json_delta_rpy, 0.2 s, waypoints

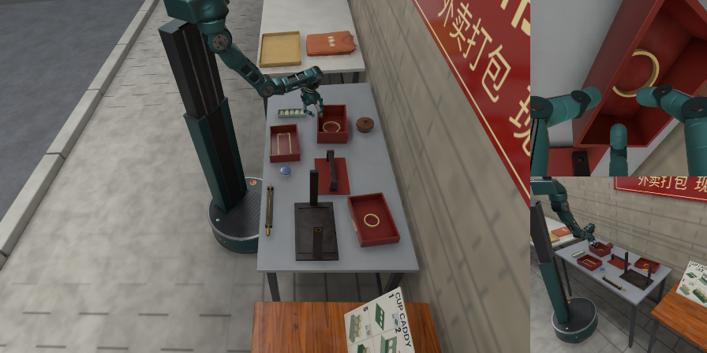R 337 379 927, 32 18 -93, 81 46 36, 42, tips 0 -29 152, 25 15 152, -25 15 152. Base. Camera 1081 -898 2121, -45 48 -75, 79 60 -10

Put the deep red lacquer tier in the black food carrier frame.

{"arm": {"position": {"x": 0.5, "y": -0.1, "z": -0.3}, "rotation": {"roll": -0.1, "pitch": 0.0, "yaw": 0.2}, "thumb": {"thumb_x": 0.0, "thumb_y": -0.2, "thumb_z": 0.0}, "index": {"index_x": 0.2, "index_y": 0.3, "index_z": 0.1}, "middle": {"middle_x": -0.2, "middle_y": 0.4, "middle_z": 0.1}}, "base": {"forward": -0.2, "left": 0.0, "turn_left": 0.0}}
